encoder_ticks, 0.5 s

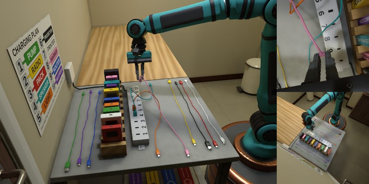R joints 16 6 97 13 79 72, 695 -130 918, 1 23 -97, 100 -1 1, 11. Base. Camera 774 773 1399, -6 -85 -53, -99 10 -4
2230,2121,3157,2197,2952,2863,11,0,0,2048

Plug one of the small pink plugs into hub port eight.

2271,2198,3150,2439,2995,2757,0,0,0,2048
